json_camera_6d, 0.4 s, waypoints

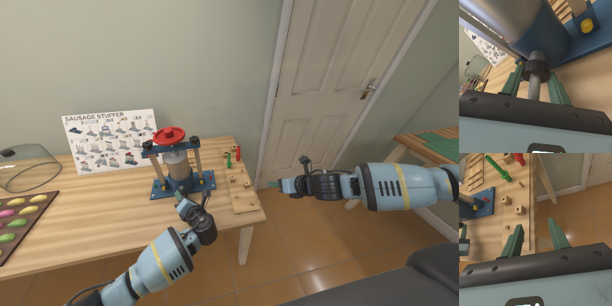R 188 123 619, -41 14 90, 91 -1 42, 44. L -197 180 639, -58 -28 77, 55 57 62, 44. Base. Head -12 40. Camera 1364, 0 -77 -64
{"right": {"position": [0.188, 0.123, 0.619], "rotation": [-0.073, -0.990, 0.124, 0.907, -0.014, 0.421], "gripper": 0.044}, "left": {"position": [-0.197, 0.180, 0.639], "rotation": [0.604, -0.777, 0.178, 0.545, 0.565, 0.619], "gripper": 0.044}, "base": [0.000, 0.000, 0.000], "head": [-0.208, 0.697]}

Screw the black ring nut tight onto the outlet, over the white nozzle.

{"right": {"position": [0.188, 0.123, 0.618], "rotation": [-0.073, -0.990, 0.124, 0.907, -0.014, 0.421], "gripper": 0.044}, "left": {"position": [-0.196, 0.181, 0.640], "rotation": [0.648, -0.720, 0.247, 0.447, 0.622, 0.643], "gripper": 0.037}, "base": [0.000, 0.000, 0.000], "head": [-0.222, 0.686]}
